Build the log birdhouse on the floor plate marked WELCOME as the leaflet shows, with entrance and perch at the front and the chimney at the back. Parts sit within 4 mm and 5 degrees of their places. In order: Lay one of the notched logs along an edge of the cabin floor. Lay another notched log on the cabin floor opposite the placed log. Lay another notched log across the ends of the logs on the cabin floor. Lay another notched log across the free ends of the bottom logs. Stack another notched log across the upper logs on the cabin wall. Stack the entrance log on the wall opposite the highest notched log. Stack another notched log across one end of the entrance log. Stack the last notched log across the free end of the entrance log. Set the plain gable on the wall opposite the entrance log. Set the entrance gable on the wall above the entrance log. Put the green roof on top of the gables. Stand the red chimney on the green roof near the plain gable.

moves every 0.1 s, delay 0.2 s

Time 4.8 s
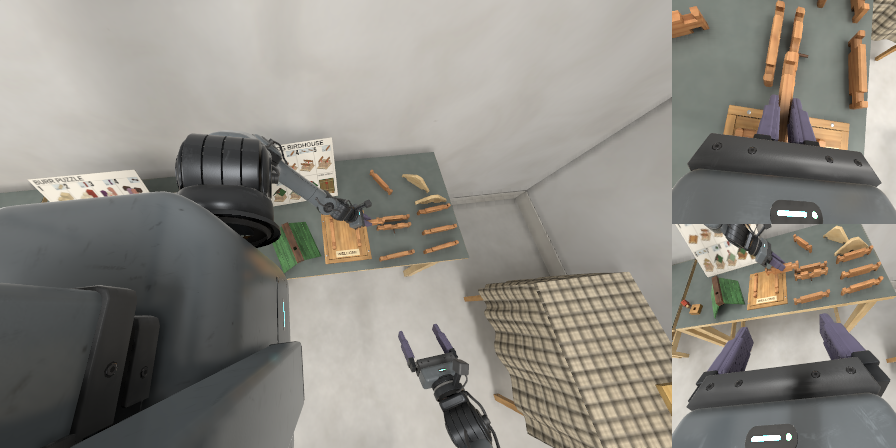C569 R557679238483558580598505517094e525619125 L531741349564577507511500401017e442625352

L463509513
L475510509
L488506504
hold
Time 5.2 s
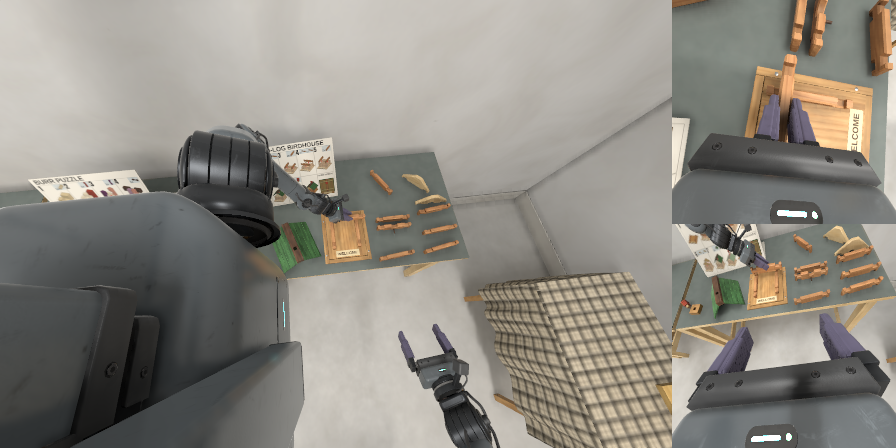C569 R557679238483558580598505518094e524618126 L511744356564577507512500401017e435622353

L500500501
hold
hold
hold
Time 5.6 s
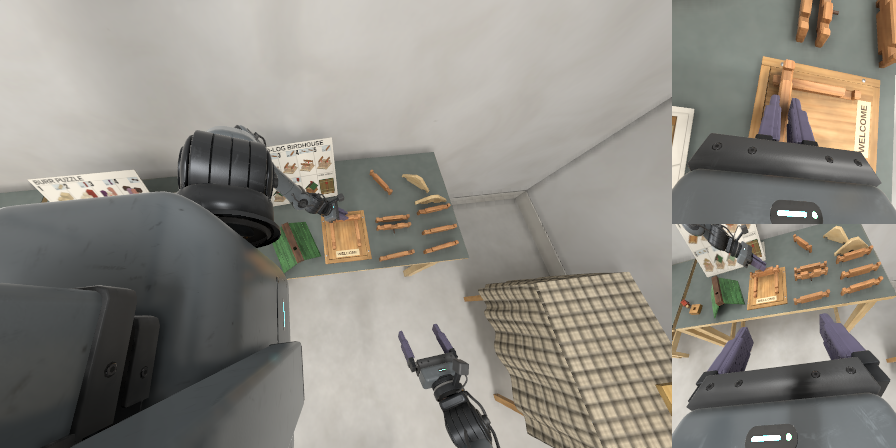C569 R557679238483558580598505517094e525619125 L511745356564577507511500401000e436622352

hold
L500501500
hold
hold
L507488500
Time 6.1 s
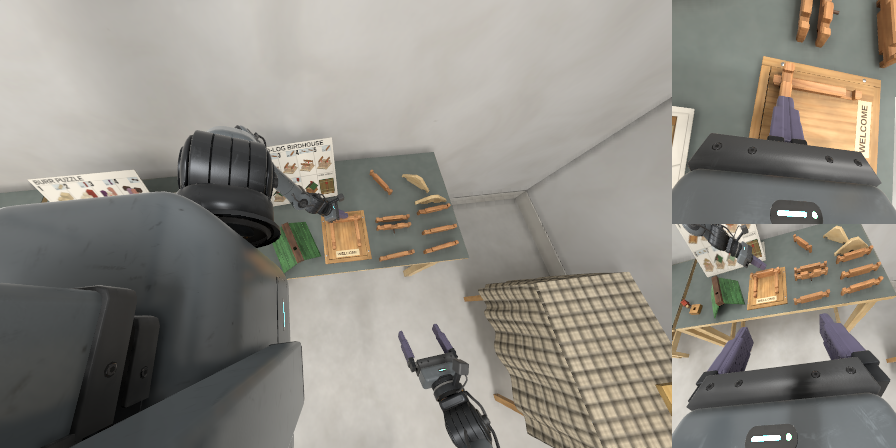C569 R557679238483558580598505517094e525619125 L511746356564577507511500401000e436623352

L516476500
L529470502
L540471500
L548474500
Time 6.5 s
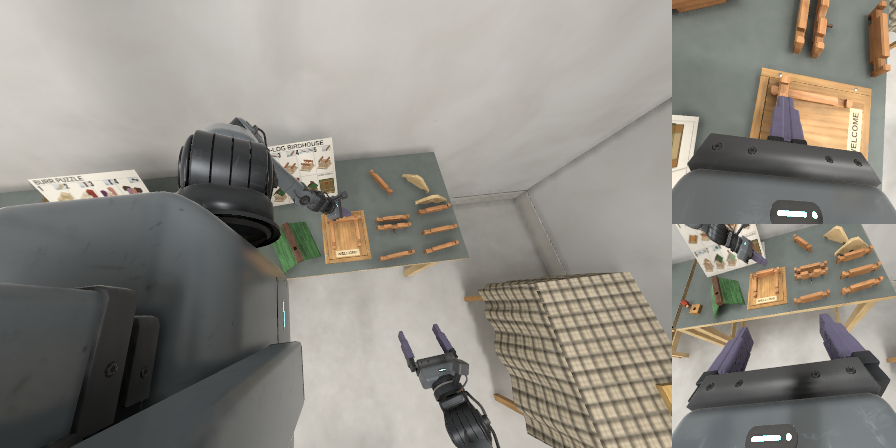C569 R557679238483558580598505517094e525619125 L518737356564577507511500401000e437617357

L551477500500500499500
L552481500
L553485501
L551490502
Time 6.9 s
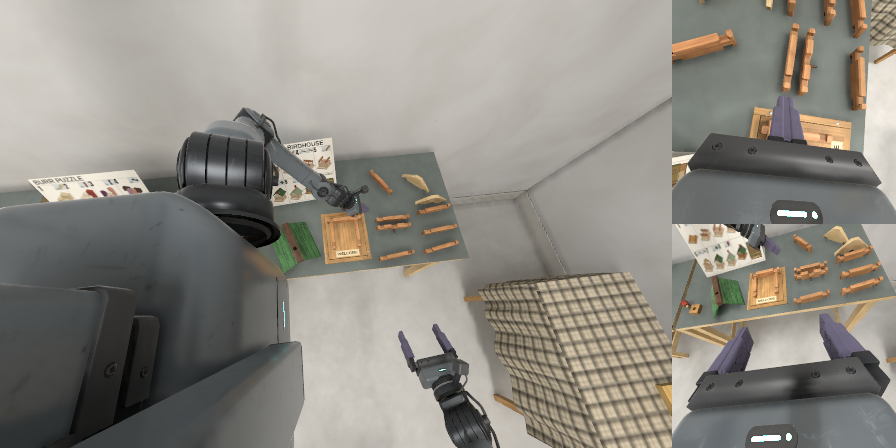C569 R557679238483558580598505518094e524618126 L538727357564576508512500401000e444616361

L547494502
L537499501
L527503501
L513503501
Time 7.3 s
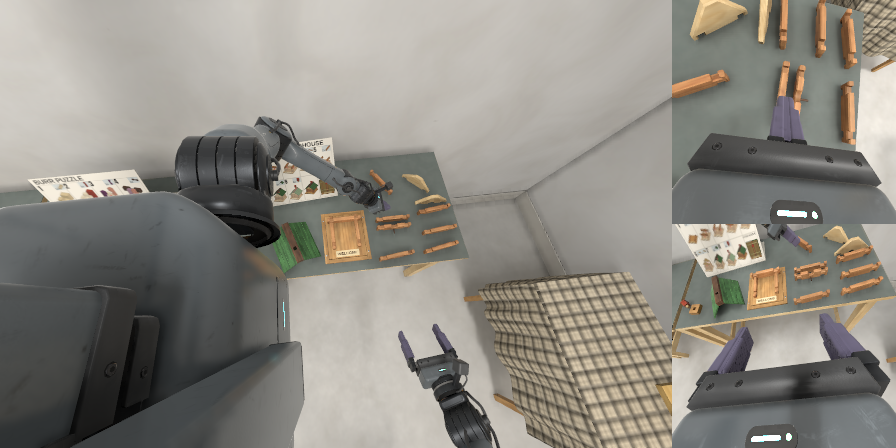C569 R557679238483558580598505517094e525619125 L558724357564576507511500401000e454621359

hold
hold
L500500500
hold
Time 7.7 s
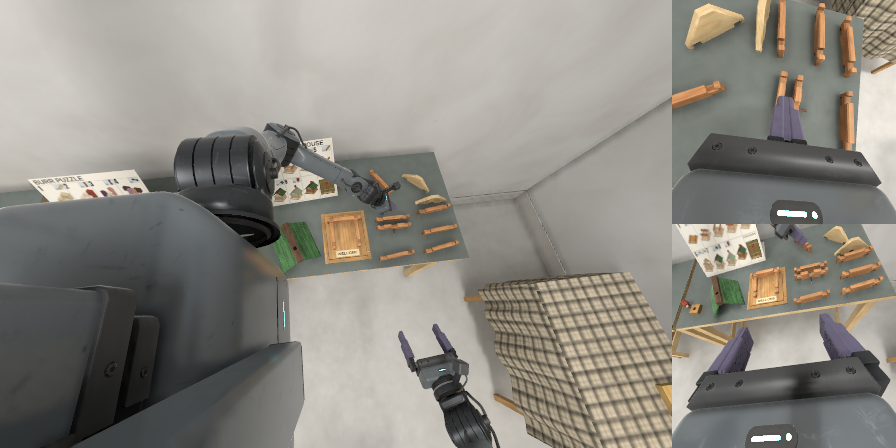C569 R557679238483558580598505517094e525619125 L563725357564576507511500401000e459624357

R500505500e500505500 L500505500e498507498
R500513500e500513500 L500513500e498515498
R499521500e500520500 L499521499e500520499
R500524500e500522501 L500524500e501522499
R500524500e500522501 L500524501e501523498
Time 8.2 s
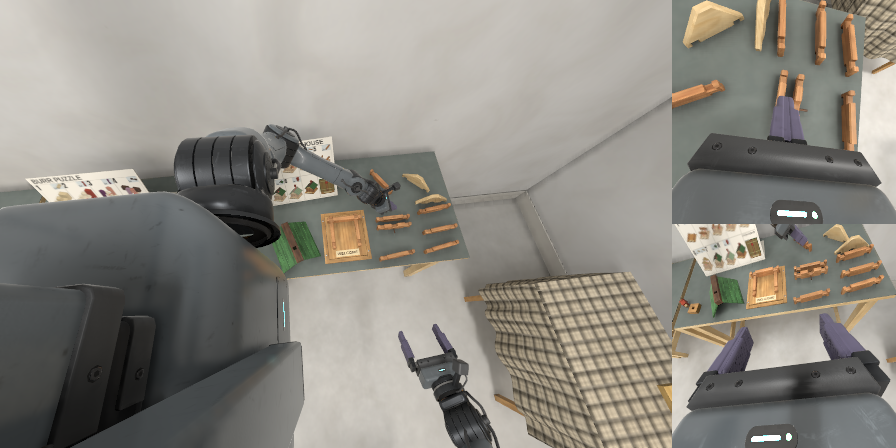C569 R557680238483558580598505518094e524619126 L562726358564576507512500401000e458625356

R500522500e500521500 L500522500e500521499
R500516500e500519499 L500516500e498518502
R500507500e500512498 Le498510503
hold
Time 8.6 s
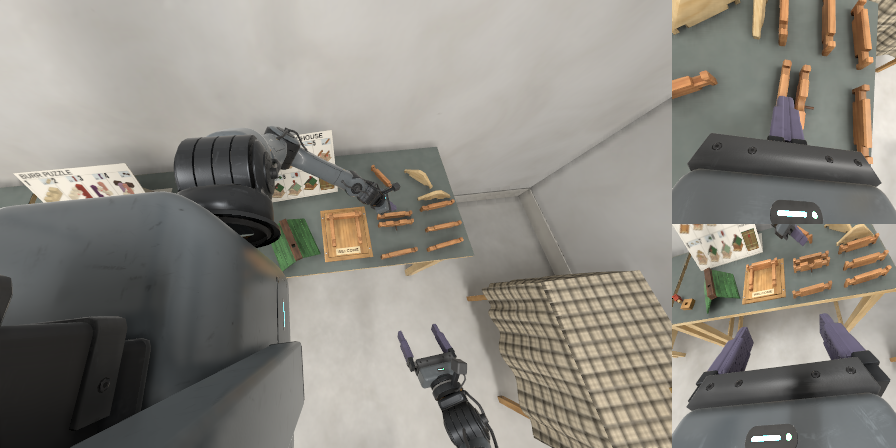C569 R560682239482558580598505518094e528621127 L565727359564576508512500401000e461627357

hold
hold
hold
L500501500500500500532
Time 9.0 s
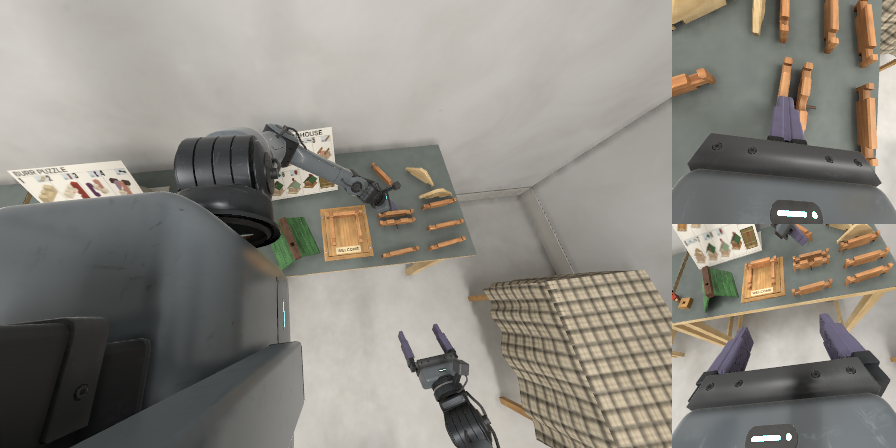C569 R561681239483558580598505517094e528620127 L566726359564576507512500401000e462626357

hold
hold
hold
hold
hold
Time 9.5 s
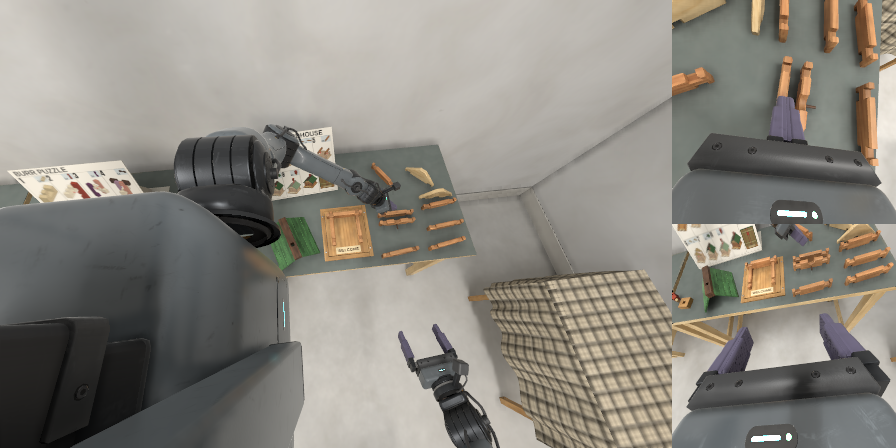C568 R559679238482558580598505518094e527619126 L564725358564576508512500401006e460625356

hold
hold
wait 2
L508511501
L516522502500501500500
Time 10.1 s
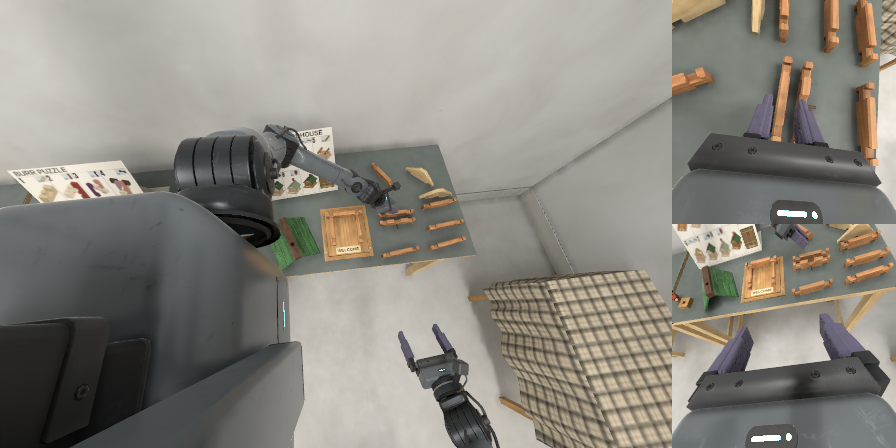C568 R559679238482558580598505518094e527619126 L564725358564576508512500401032e460625356

L521527501
L520527502
L516522501
L512515501
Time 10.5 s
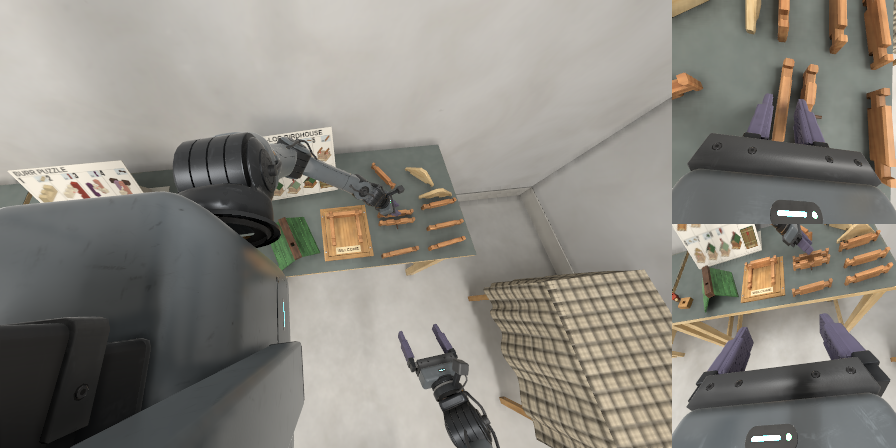C568 R559679238482558580598505518094e527619126 L572736359564576507511500401032e471632348

L506508501
hold
hold
L499500500
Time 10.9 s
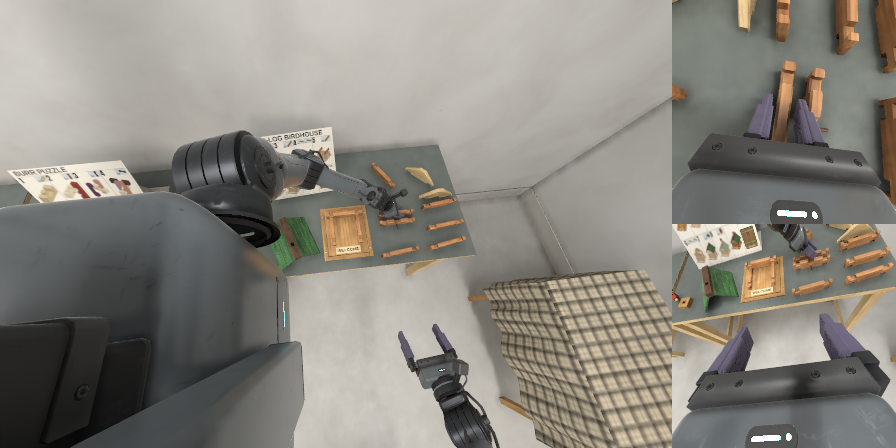C568 R559679238482558580598505518094e527619126 L576740359564576507511500401032e477634344

hold
L500500500500500500468
hold
hold
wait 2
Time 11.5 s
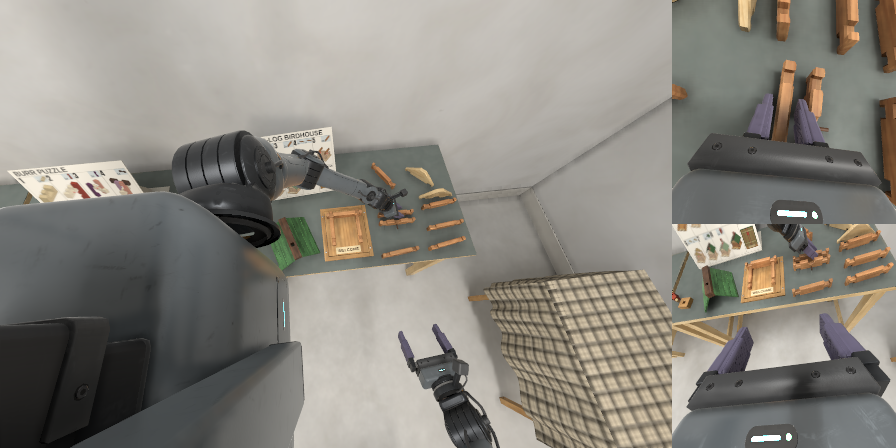C568 R559679238482558580598505518094e527619126 L575740359564576507511500401020e477634344

hold
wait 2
L498488499
L494475497
L481470492
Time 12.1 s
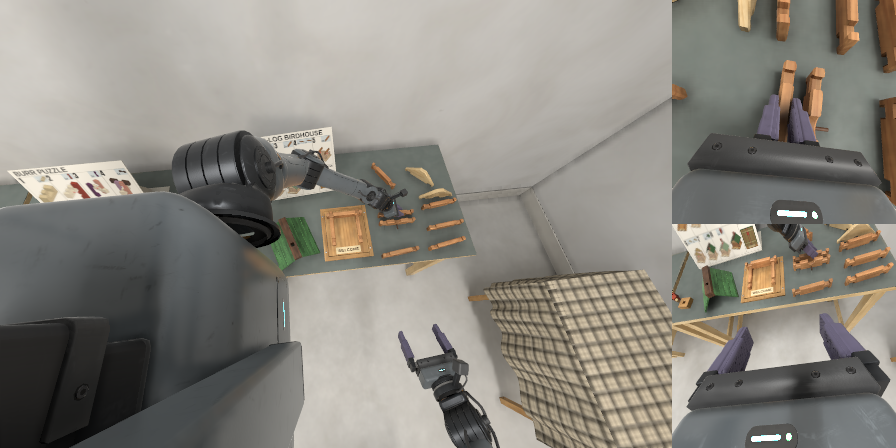C568 R559679238482558580598505518094e527619126 L575740359564576507511500401017e477634344

L467472482
L456479475
L451487472e458485512
L450494471e462488506
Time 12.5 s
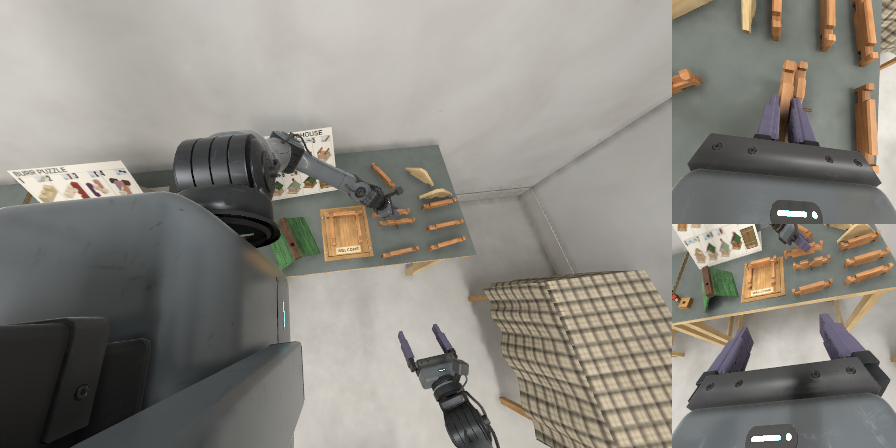C569 R560681239483558580598505517094e528621127 L567729354564576507511500401017e465629355

R500500500 L449498471500499499500e468489503
L449501472e471490500
L449505472
L452507473
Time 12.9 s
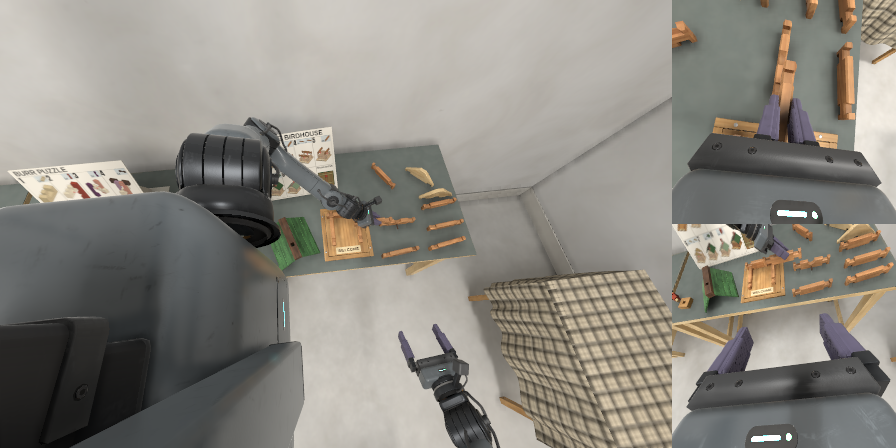C568 R559679238482558580598505518094e527619126 L543724341564576508512500401017e447621357

L457509475
L467510481
L477511486
L489507493
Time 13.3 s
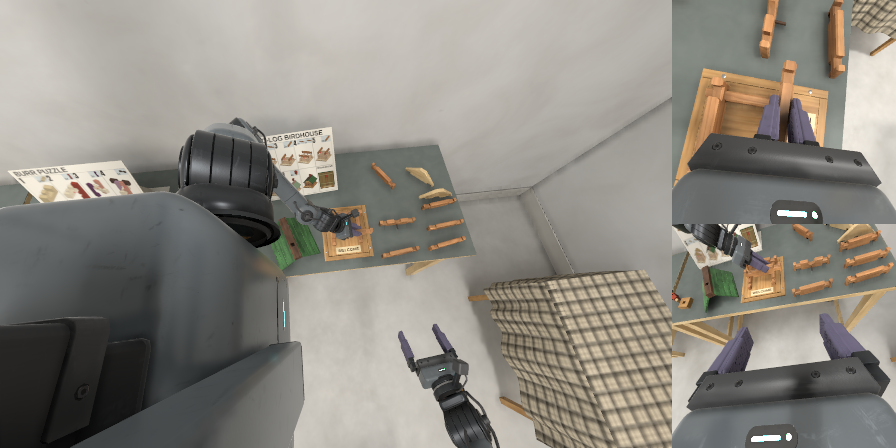C568 R559680238482558580598505518094e527619126 L521728329565576508512500401017e435620354

hold
L500500501
hold
L500501500
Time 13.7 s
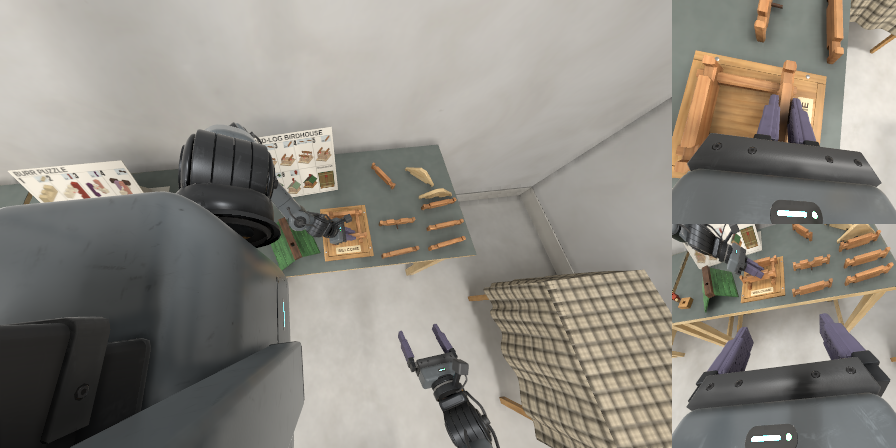C568 R559680238482558580598505518094e527619126 L519730327565576508512500401017e434621352

L500503500500500501500
L500504500
L499505500
L499505500
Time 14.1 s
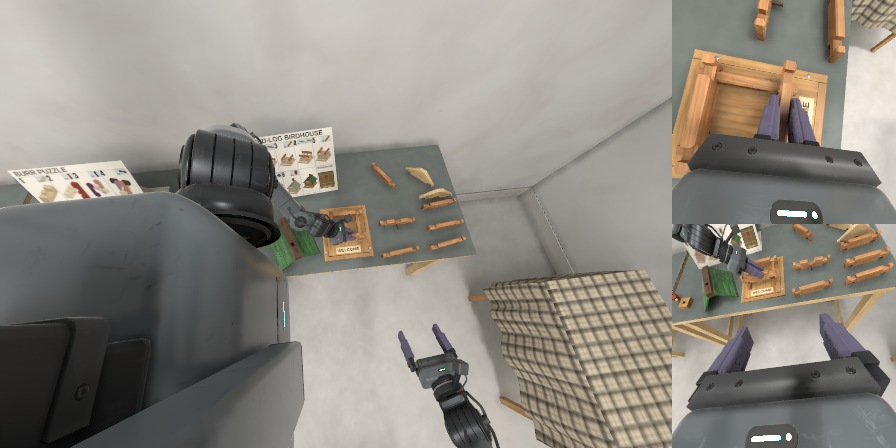C568 R559680238482558580598505518094e527619126 L519731327564576508512500401017e434621352

L500505500
L500505500
L500506500
L500506499
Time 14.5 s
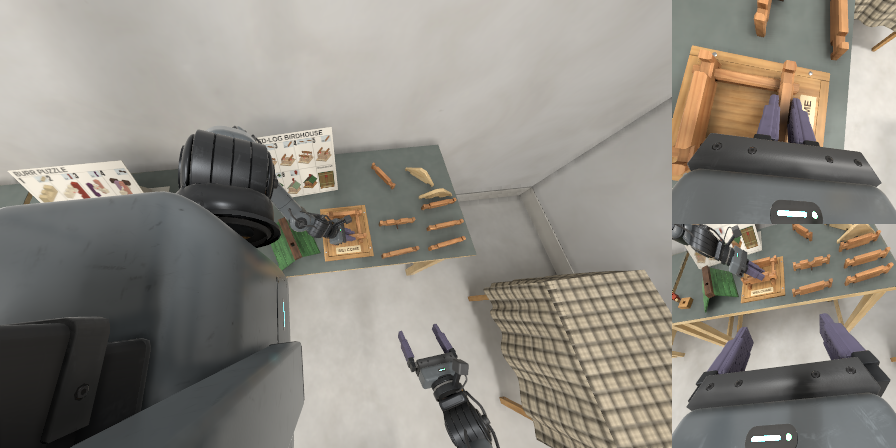C568 R559680238482558580598505518094e527619126 L518733327564576508512500401017e434622351

L500505499
L500505500
L500506501
L500505500
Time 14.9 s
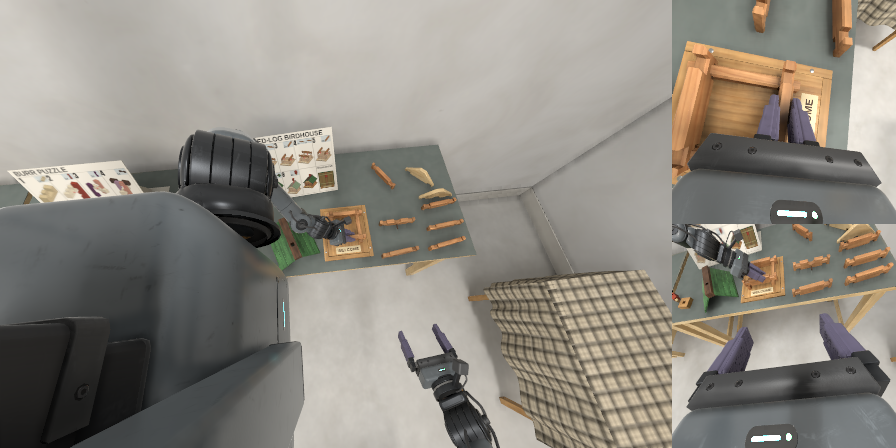C568 R559680238482558580598505518094e527619126 L518736327564576508512500401017e434624349

hold
hold
L500501500500500501518
hold
hold
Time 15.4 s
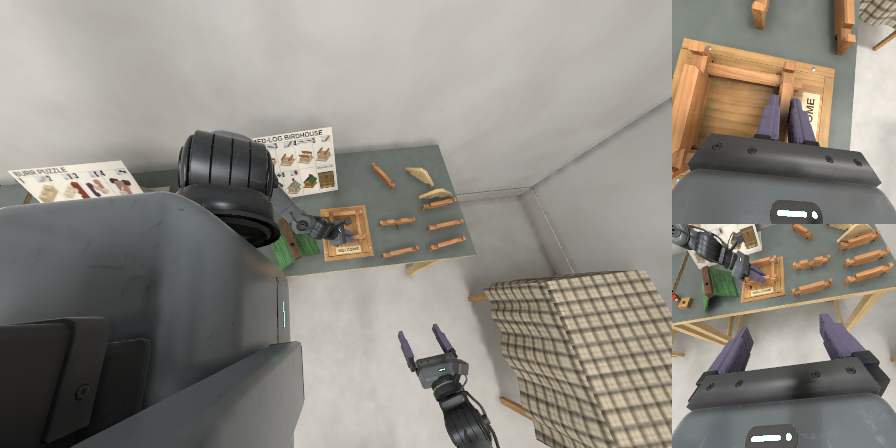C568 R559680238482558580598505518094e527619126 L518737327564576508512500401017e435625349

hold
hold
L500500500
hold
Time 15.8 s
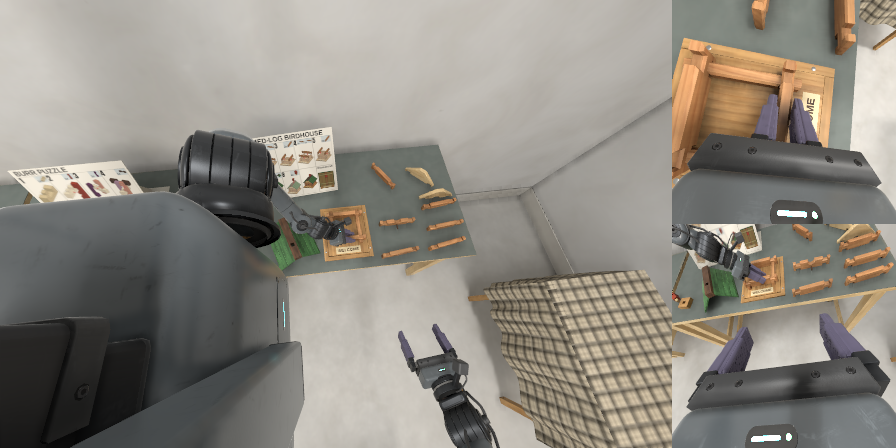C568 R559680238482558580598505518094e527619126 L518737327564577508512500401034e435625349

hold
L500486500
L500471500
L500460501
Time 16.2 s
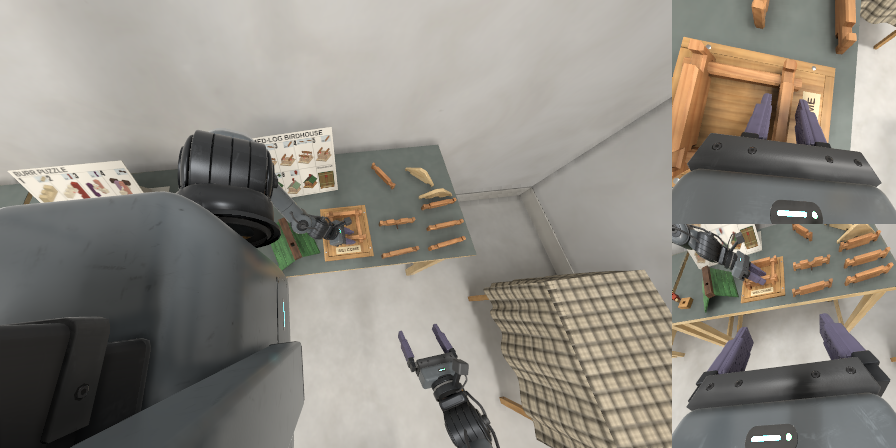C568 R559680238482558580598505518094e527619126 L518735326564577508512500401035e434623350

L500456500
L501459500
L501467500
L500481500
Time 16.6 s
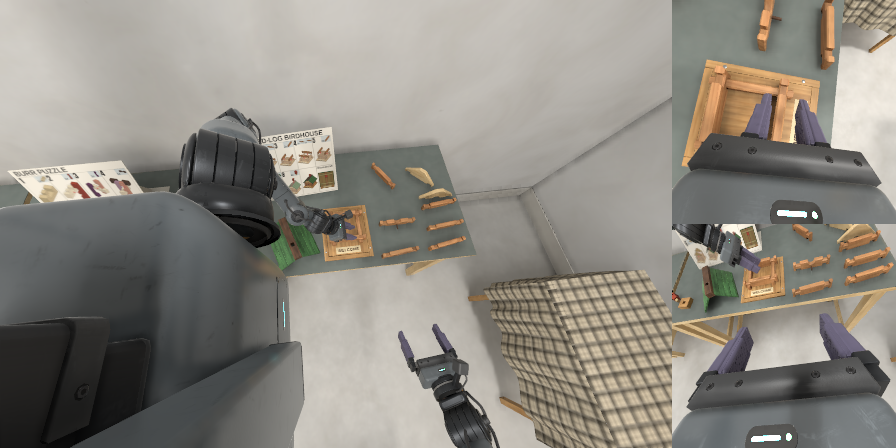C568 R559680238482558580598505518094e527619126 L518717327563577508512500401035e434611360

L500494500
hold
hold
hold
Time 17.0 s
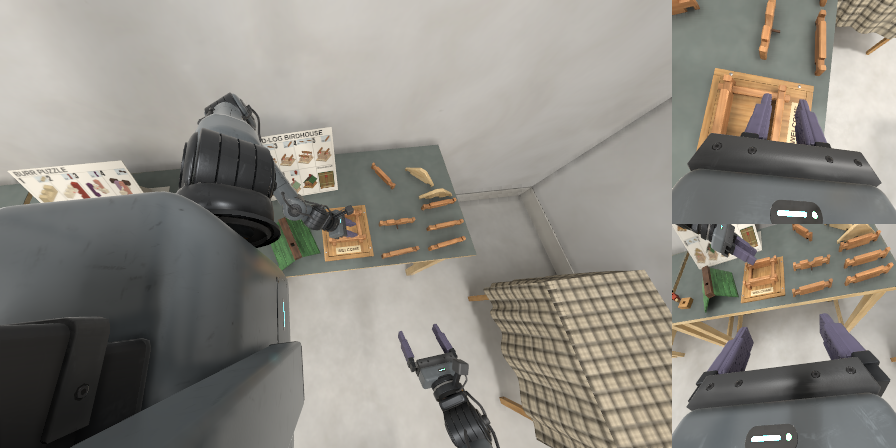C569 R560681239483558580598505517094e528621127 L520714328563577507511500401035e436609364

B499502495
B496507487
B493512478
B491517469
B489521460
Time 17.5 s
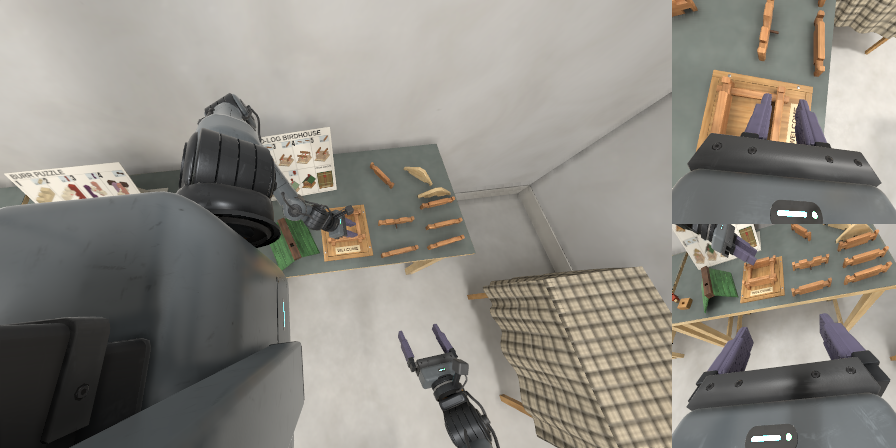C569 R558678238483558580598505517094e524617127 L518710327564577507511500401035e434606364

B486525452
B484529444
B483533438
B482536433
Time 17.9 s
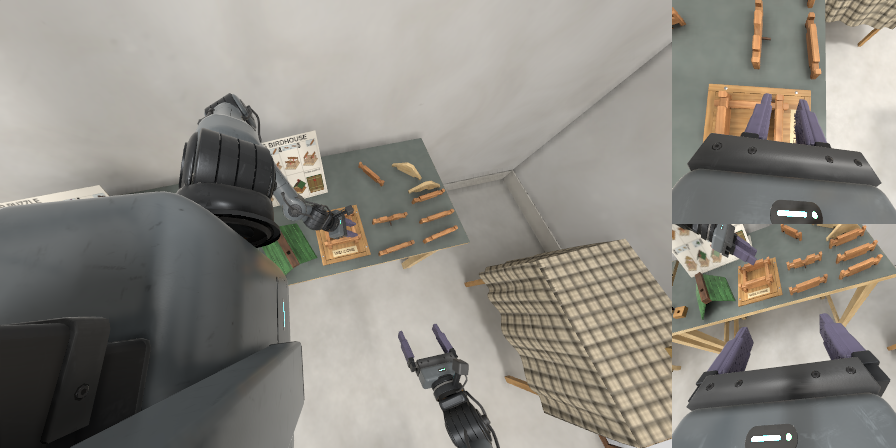C569 R555683234487558581599505513094e514622123 L519715324564577505507500400035e438611366

B481538428
B480540425
B479542422
B479543420
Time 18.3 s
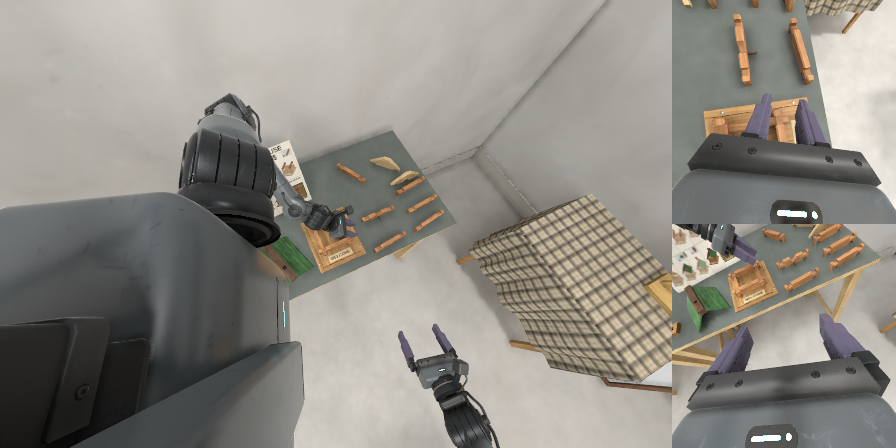C569 R557677235488558581599505512094e513617125 L521710326564577504506500400035e442606369

B479543419
B479542420
B479541422
B480540425
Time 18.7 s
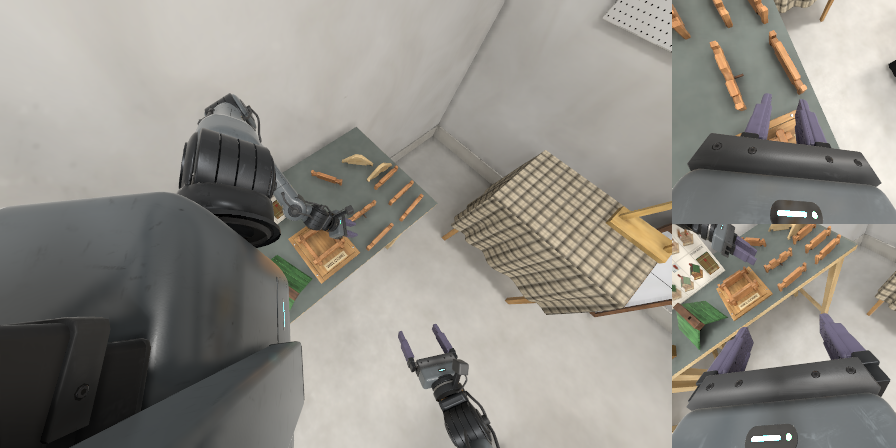C570 R555681234485558580599505514094e519621123 L518714324564577505508500400035e435610362

B481539428
B482536433
B483532439
B485528445
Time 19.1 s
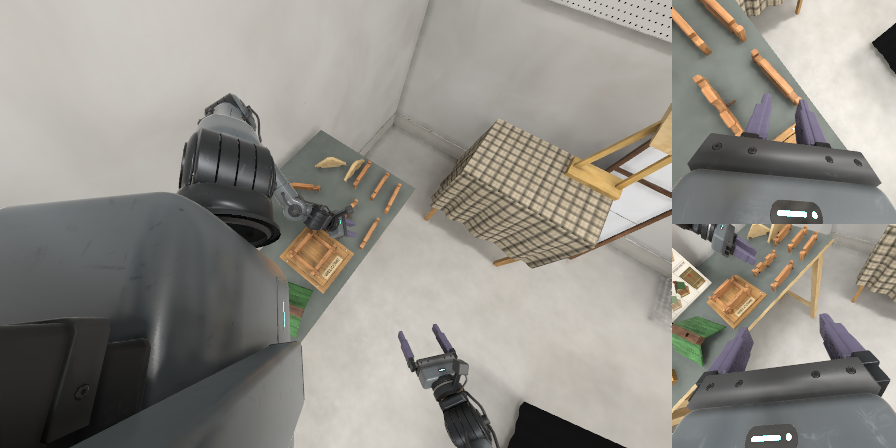C569 R556679235487558581599505512094e514618125 L520712326564577504507500400035e441607368

B487525453
B489521461
B491516469
B493511478
